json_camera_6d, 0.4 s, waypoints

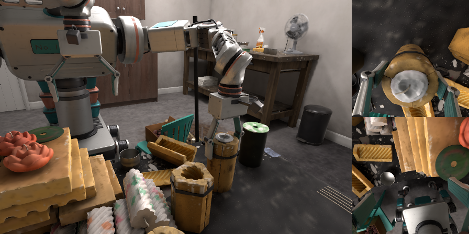R -252 -55 608, -2 93 38, -89 16 -44, 144. L 145 101 662, -2 93 38, -88 16 -44, 93. Camera 1071, 2 -93 -38
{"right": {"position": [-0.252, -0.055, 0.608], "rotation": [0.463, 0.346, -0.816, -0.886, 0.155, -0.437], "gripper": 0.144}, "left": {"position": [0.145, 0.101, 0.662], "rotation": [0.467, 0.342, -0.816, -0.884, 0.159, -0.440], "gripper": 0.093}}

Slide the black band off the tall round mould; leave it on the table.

{"right": {"position": [-0.252, -0.056, 0.608], "rotation": [0.463, 0.345, -0.816, -0.886, 0.156, -0.437], "gripper": 0.144}, "left": {"position": [0.145, 0.072, 0.650], "rotation": [0.467, 0.341, -0.816, -0.884, 0.158, -0.440], "gripper": 0.080}}
